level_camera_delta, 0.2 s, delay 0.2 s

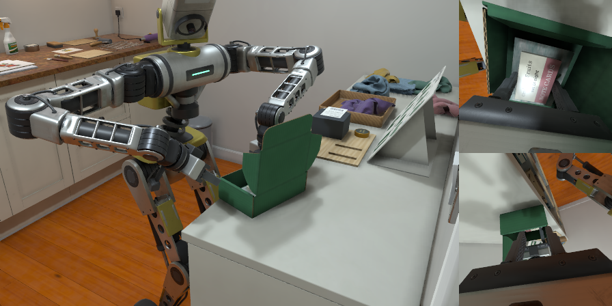R -49 495 894, 55 67 50, -67 0 74, 41. L 113 569 993, 0 100 0, 65 0 -76, 69. Base. Camera 597, 0 43 90, 100 -1 0

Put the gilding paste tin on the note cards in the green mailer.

R500500500 L500492502500500500511 B500500500
